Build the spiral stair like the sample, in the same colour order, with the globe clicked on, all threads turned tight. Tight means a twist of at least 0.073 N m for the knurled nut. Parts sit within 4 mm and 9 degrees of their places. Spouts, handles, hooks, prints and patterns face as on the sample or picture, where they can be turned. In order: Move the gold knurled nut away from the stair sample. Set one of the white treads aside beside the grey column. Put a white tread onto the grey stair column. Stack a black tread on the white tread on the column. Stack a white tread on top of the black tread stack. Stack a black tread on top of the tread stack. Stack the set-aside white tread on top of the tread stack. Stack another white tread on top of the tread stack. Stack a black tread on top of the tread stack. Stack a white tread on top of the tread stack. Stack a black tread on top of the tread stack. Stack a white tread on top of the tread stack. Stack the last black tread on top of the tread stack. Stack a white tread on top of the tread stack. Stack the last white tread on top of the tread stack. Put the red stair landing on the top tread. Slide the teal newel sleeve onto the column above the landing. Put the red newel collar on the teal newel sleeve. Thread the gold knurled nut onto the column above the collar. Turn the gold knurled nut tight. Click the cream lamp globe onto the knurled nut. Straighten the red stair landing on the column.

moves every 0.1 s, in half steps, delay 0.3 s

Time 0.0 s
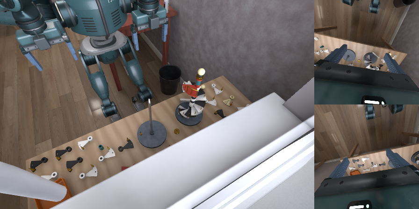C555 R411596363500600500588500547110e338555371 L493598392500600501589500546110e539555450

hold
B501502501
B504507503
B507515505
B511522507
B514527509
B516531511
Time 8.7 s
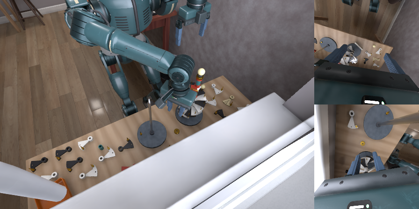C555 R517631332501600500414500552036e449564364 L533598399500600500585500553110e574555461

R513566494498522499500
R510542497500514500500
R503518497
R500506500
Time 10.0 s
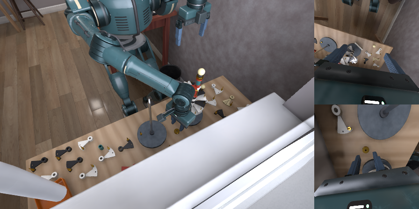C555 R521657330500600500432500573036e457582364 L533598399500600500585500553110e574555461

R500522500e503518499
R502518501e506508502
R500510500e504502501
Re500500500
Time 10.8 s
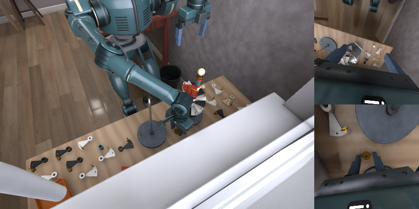C555 R521667329500600500432500573036e458590364 L533598399500600500585500553110e574555461

hold
hold
hold
R500488500
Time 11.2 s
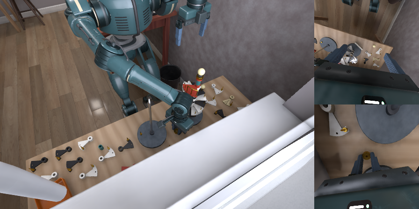C555 R521667329500600500432500573022e458590364 L533598399500600500585500553110e574555461

R500470500
R490448503500496500500
R487442501500494500500
R489468502500496500500
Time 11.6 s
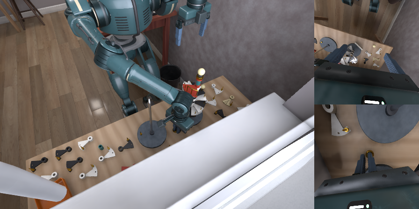C555 R521665329500600500432500573005e458589364 L533598399500600500585500553110e574555461

R497494501
hold
hold
R500500500500500500537
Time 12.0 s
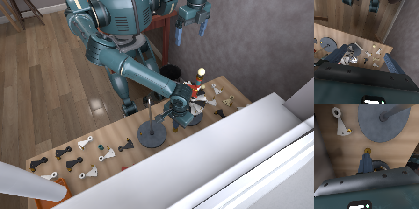C555 R519657330500600500429500571000e454582362 L533598399500600500585500553110e574555461

hold
hold
hold
hold
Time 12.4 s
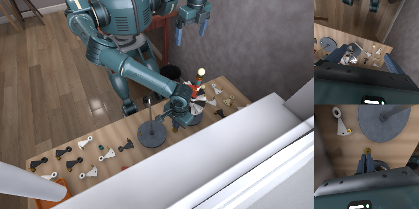C555 R519657329500600500429500571008e454582362 L533598399500600500585500553110e574555461

hold
hold
hold
R501514503500502500500
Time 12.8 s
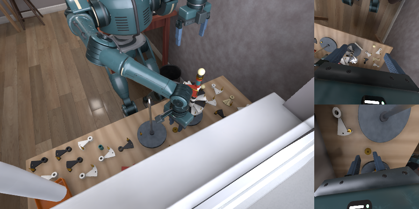C555 R519657329500600500429500571037e454582362 L533598399500600500585500553110e574555461

R502528507
R501540509500504500500
R502544507500504500500
R500538504
R499528502
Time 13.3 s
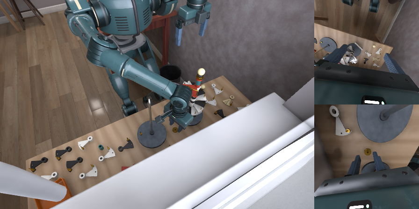C555 R519660330500600500430500572037e454583362 L533598399500600500585500553110e574555461

R500514500
hold
hold
R500500500500500500463
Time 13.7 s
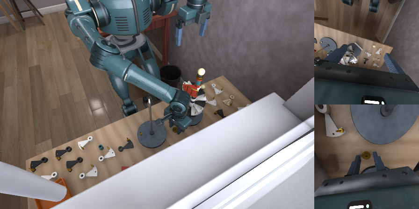C555 R519667331500600500431500573037e455588362 L533598399500600500585500553110e574555461

hold
hold
hold
hold
hold
